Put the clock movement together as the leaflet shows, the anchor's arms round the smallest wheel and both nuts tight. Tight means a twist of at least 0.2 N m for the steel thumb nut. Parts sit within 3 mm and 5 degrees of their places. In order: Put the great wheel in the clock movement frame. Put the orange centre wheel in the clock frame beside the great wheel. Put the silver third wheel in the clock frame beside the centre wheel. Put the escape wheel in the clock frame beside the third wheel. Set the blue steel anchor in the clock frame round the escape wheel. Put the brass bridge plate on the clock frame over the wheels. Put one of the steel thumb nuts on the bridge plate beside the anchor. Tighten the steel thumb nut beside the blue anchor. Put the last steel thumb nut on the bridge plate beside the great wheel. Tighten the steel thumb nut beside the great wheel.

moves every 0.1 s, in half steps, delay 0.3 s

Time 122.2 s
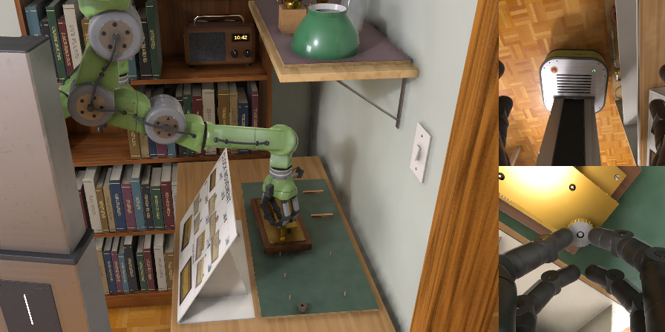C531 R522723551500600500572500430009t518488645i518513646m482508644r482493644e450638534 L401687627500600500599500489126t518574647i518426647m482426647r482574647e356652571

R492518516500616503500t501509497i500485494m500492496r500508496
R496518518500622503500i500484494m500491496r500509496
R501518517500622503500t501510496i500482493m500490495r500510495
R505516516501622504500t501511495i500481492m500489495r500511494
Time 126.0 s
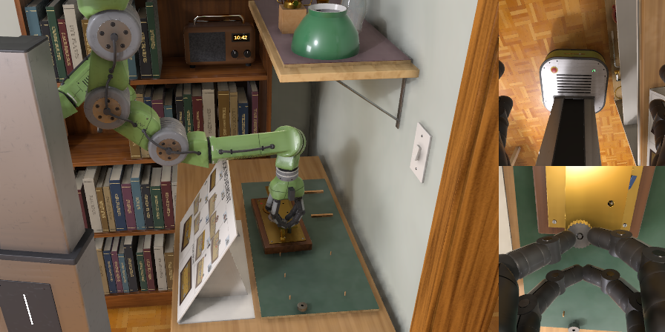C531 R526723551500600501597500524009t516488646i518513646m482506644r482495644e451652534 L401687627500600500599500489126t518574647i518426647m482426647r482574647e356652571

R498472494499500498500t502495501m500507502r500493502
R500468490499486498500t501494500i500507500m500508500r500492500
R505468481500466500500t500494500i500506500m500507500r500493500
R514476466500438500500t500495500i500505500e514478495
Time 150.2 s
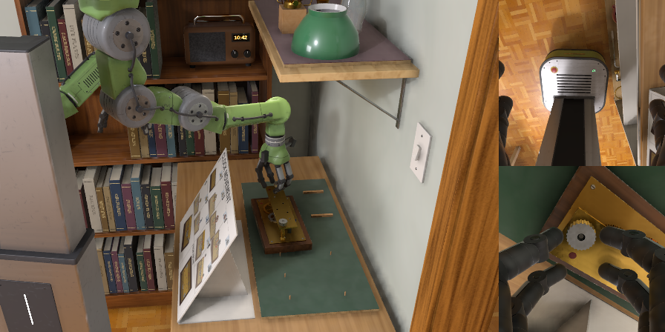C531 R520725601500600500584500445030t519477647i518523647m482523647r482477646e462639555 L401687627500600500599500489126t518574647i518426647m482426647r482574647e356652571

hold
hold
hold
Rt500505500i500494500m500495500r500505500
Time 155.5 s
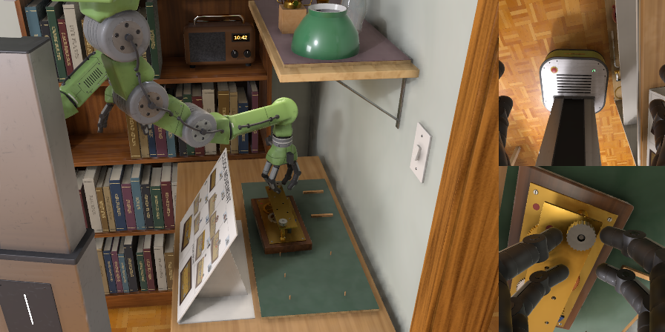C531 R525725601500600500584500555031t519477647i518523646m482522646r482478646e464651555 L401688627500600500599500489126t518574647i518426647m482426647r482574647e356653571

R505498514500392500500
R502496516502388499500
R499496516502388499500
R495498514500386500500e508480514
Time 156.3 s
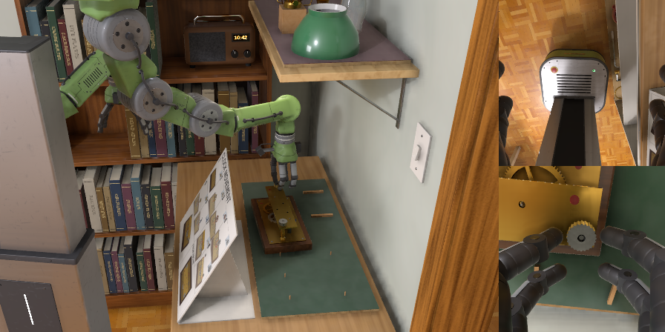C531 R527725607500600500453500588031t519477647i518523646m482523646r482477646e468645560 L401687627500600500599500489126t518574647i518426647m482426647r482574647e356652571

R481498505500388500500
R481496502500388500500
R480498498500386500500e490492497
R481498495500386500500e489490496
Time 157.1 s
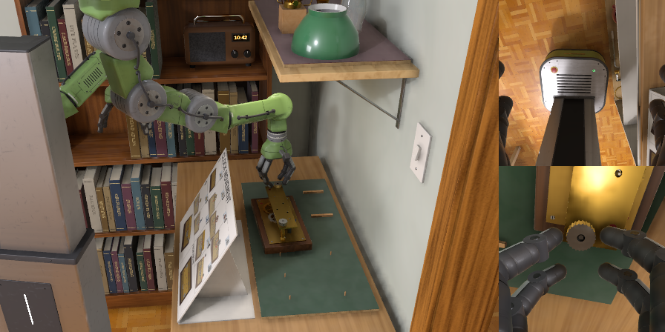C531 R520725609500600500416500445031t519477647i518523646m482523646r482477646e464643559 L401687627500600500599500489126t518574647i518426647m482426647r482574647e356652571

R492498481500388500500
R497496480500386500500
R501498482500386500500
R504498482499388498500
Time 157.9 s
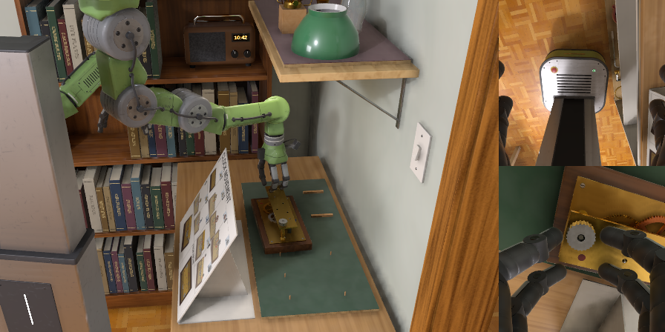C531 R519725602500600500562500422031t519477647i518523646m482523646r482477646e461641555 L401687627500600500599500489126t518574647i518426647m482426647r482574647e356652571

R506498495500442500500
R502498496500474500500
hold
hold
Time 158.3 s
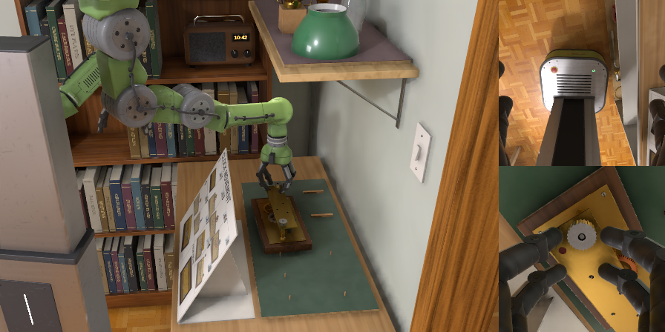C531 R522725601500600500596500473031t519477647i518524646m482523646r482477646e463638556 L401687627500600500599500489126t518574647i518426647m482426647r482574647e356652571

Rt500503500i500498500m500498500r500502500
Rt500505500i500495500m500495500r500505500
Rt500505500
Rt500505500i500495500m500495500r500505500
Rt500502500i500495500m500495500r500505500
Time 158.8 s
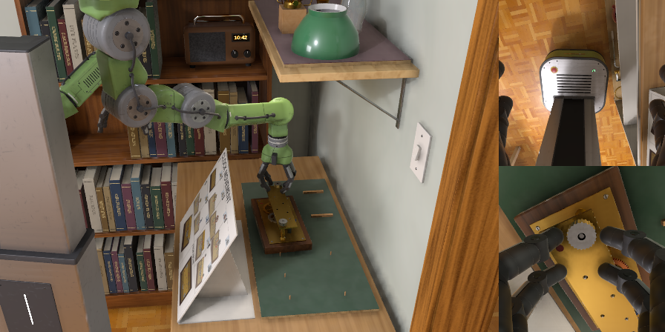C531 R522725600500600500597500476027t519479647i518522646m482521646r482479646e463638556 L401687627500600500599500489126t518574647i518426647m482426647r482574647e356652571

Ri500498500m500499500r500501500
Rt500511495i500484494m500486494r500514494
Rt500521490i500472486m500474487r500526487
R497498500500504500500t500524488i500467482m500472484r500529484
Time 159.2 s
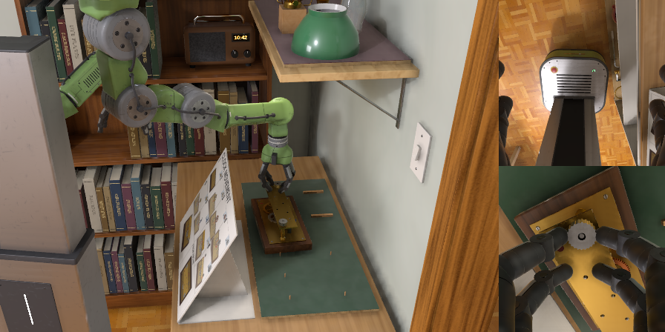C531 R522725601500600500597500475022t519481647i518519647m482516646r482484646e463638556 L401687627500600500599500489126t518574647i518426647m482426647r482574647e356652571

R496496501502528499500t500522490i500469484m500482490r500518490
R491496502502556499500i500470485m500483491r500517491
R486496505500582500500t500521491i500471486
R486496508500600500500m500484492r500516492
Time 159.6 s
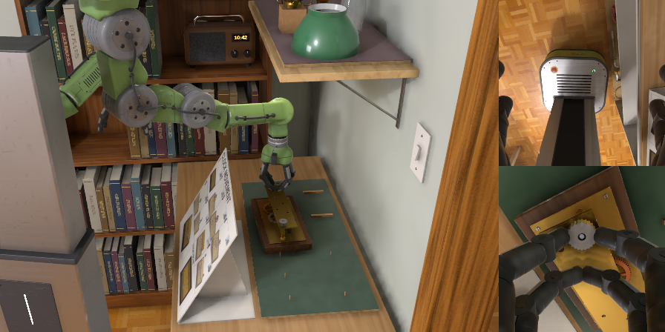C531 R521725601500600500595500468018t519483646i518517646m482505642r482495642e463638555 L401687627500600500599500489126t518574647i518426647m482426647r482574647e356652571

R489496511500610500500t500520491i500472487m500485492r500515492
R491496515500612500500m500485493r500515493
R494496515500612500500t500519492i500474488m500486493r500514493
R497496515502612499500m500487493r500513493
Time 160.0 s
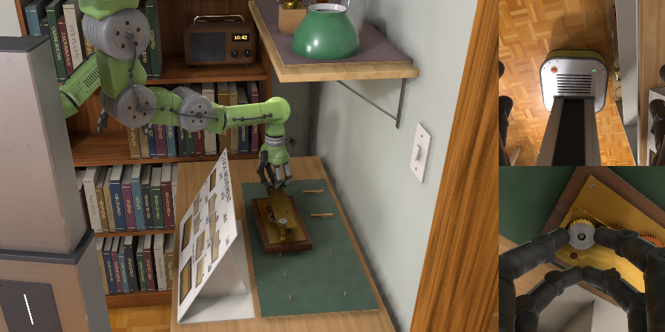C531 R519725603500600500553500415018t518483646i518517646m482505642r482495642e461641555 L401687627500600500599500489126t518574647i518426647m482426647r482574647e356652571

R501496514502612499500t500518493i500475489m500487494
R504496515500612500500m500488494r500512494
R507496512500612500500i500476489
R510496510500612500500t500517493i500477490m500489495r500511495
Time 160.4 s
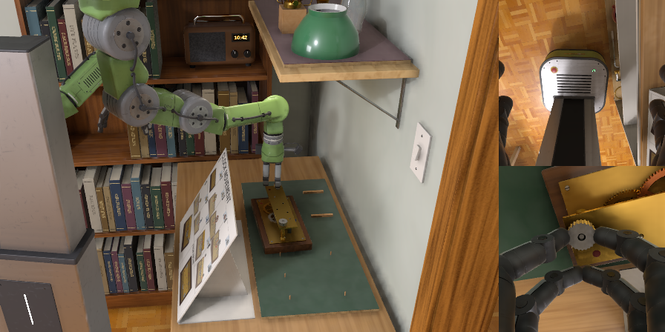C531 R518725606500600500473500404018t518483646i518517646m482506642r482495642e462643557 L401687627500600500599500489126t518574647i518426647m482426647r482574647e356652571

R512496506500612500500t501516493m500490495r500510495
R512496503500612500500t501515494i500478491m500491496r500509496
R513496500500612500500i500479492r500508496
R513496497500612500500t500514494m500492496
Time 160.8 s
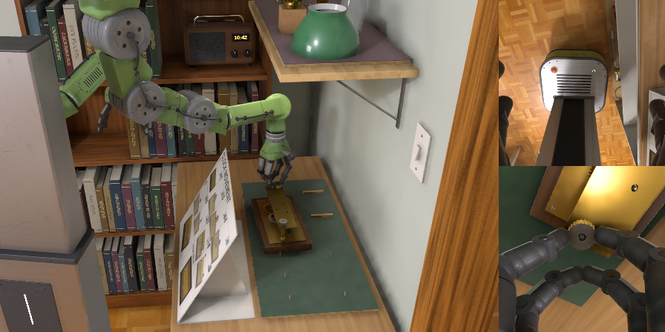C531 R521725609500600500411500454018t518483647i518518646m482506643r482495643e464644559 L401688627500600500599500489126t518574647i518426647m482426647r482574647e356652571

R512496493500612500500i499480492
R513496490500612500500m500493497r500507497
R510496487500612500500t500514495i499481492
R509496485500612500500
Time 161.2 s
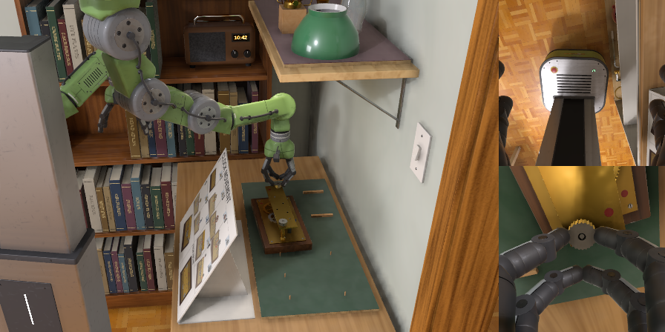C531 R524725609500600501406500534019t518483647i518518647m482506643r482494643e466645560 L401688627500600500599500489126t518574647i518426647m482426647r482574647e356652571

R505496484500612500500
R502496480500612500500t501513495i499482493m500494497r500506497
R500496480500612500500i499483493r500505497
R495496481501612502500t501512495i499483493m500495498r500505498
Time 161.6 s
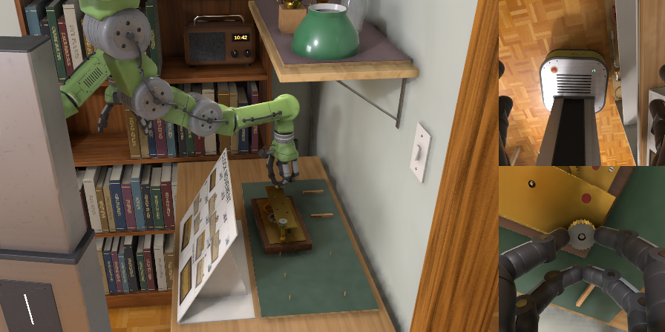C531 R527725607500600500461500592019t518483647i518518647m482506643r482494643e467646559 L401688627500600500599500489126t518574647i518426647m482426647r482574647e356652571

R491496482501612502500i499484493m500496498r500504498
R489496483500608500500t500511495i499484493
R487496487500594500500i499484494
R490496490500572500500t500508497i499487496m500497499r500503499
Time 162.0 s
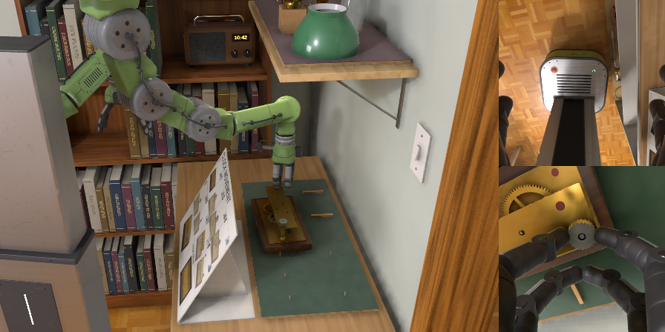C531 R527725603500600501541499591019t519483647i518518647m482506643r482494643e466649557 L401688627500600500599500489126t518574647i518426647m482426647r482574647e356652571

R494496495500542500500t500503500i500495499m500499500r500501500
Rt500499500i500501500m500501500r500499500
Rt500499500i500501500m500501500r500499500
Rt500499500i500502500m500502500r500498500
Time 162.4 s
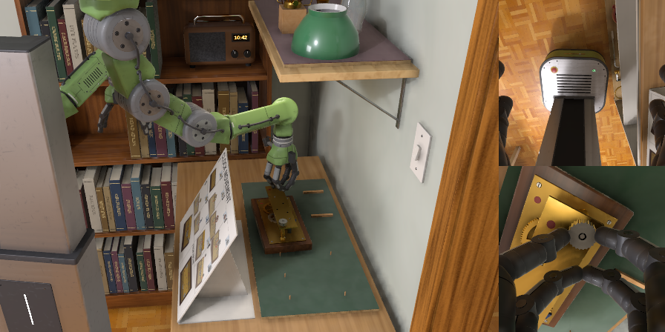C531 R525725601500600500582500558020t518483647i518519647m482507643r482493643e464651555 L401687627500600500599500489126t518574647i518426647m482426647r482574647e356652571

Rt500498500i500502500m500502500r500497500
Rt500495500i500505500m500508501r500492501
Rt500495499i500503499m500511502r500489502
Rt500498499m500511502r500489502
Rm500508502r500492502
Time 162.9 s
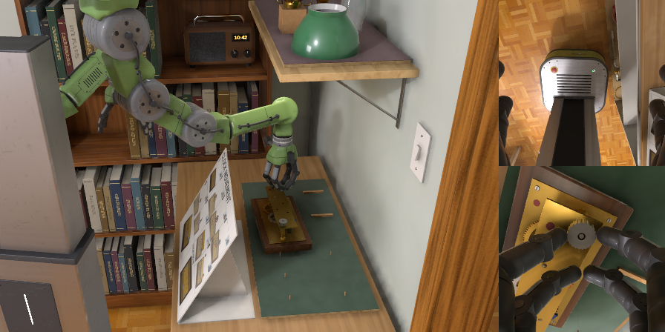C531 R525725601500600500582500557027t518479647i518522647m482510643r482490643e464651555 L401687627500600500599500489126t518574647i518426647m482426647r482574647e356652571

R499498498500496500500
R501498502500470500500m500503501r500497501
R504496505500440500500
R505496509500412500500i500499500e514480512
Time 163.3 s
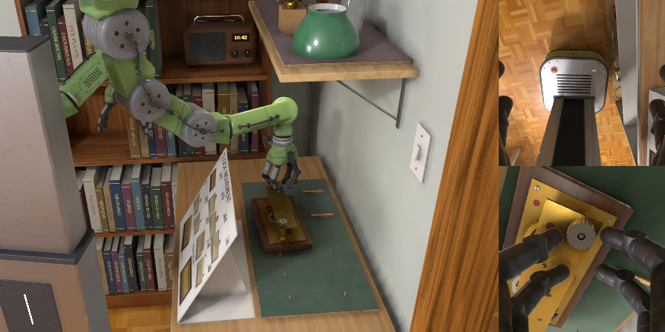C531 R525725601500600500581500558031t518477646i518523646m482521646r482479646e464651555 L401687627500600500599500489126t518574647i518426647m482426647r482574647e356652571

R505496514500392500500
R504496515500384500500
R501496517500382500500
R495496516500380500500
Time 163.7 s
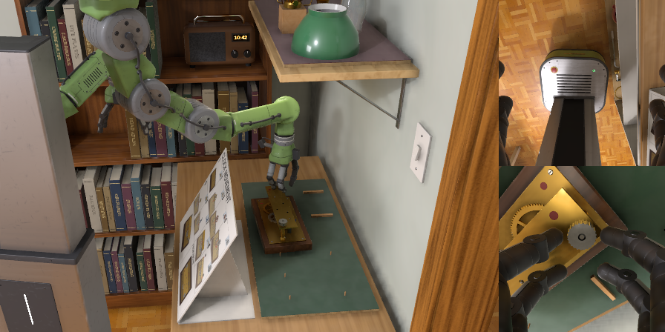C531 R527725603500600500535500594030t518477646i518523646m482522646r482478646e466648557 L401687627500600500599500489126t518574647i518426647m482426647r482574647e356652571

R492496516500380500500
R488496514502380499500
R486496511502382499500
R482496506500382500500
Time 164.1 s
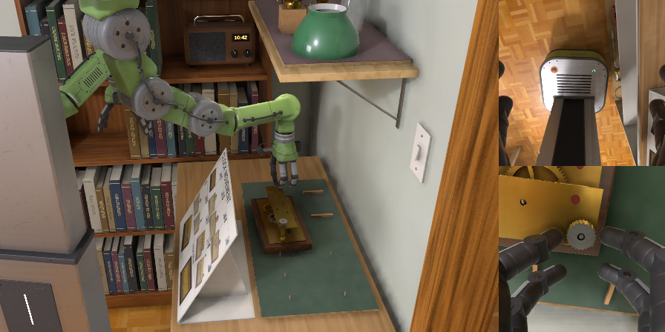C531 R527725607500600500450500586030t518477646i518523646m482522646r482478646e468645560 L401687627500600500599500489126t518574647i518426647m482426647r482574647e356652571

R480496503500380500500e494488502
R479498499500380500500e490488500
R479498496500382500500
R481496495500382500500
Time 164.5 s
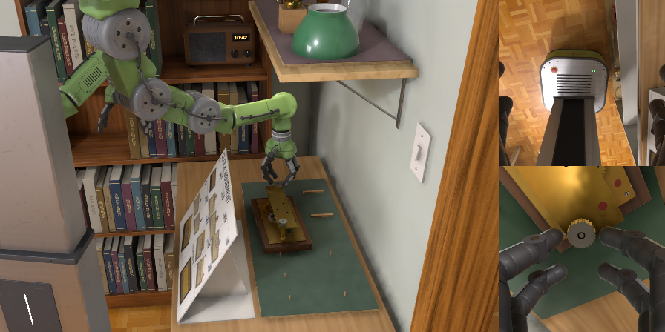C531 R524724609500600500401500516030t518477646i518523646m482522646r482478646e466644560 L401687627500600500599500489126t518574647i518426647m482426647r482574647e356652571

R481496489500380500500
R485498484500380500500
R489498483500380500500
R492496483502382499500
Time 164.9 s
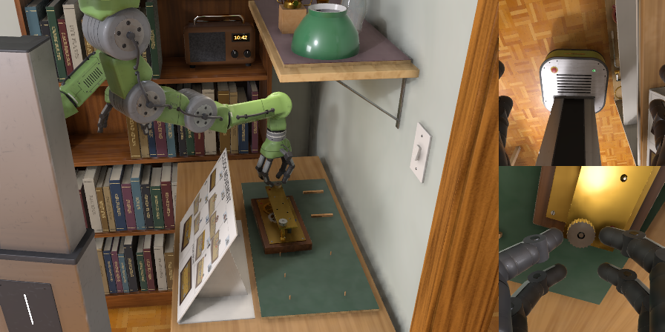C531 R520724609500600500424500435030t518477646i518523646m482522646r482478646e463643559 L401687627500600500599500489126t518574647i518426647m482426647r482574647e356652571

R495496481502380499500e495488491
R498498478500380500500e499484493
R502496480500380500500e504486495
R507496482500382500500e506486498
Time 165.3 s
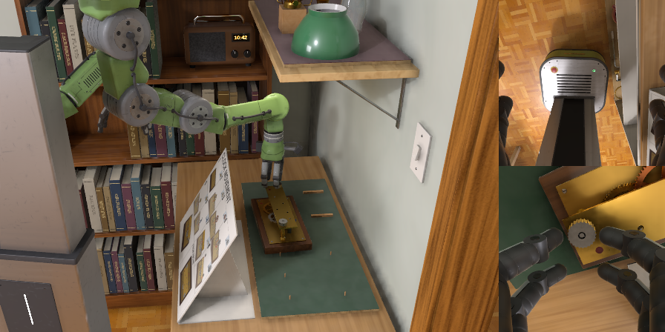C531 R518724605500600500502500400030t518477646i518523646m482522646r482478646e461642556 L401687627500600500599500489126t518574647i518426647m482426647r482574647e356652571

R511496484500384500500
R509498488500400500500
R508498494500422500500
R504498495500456500500
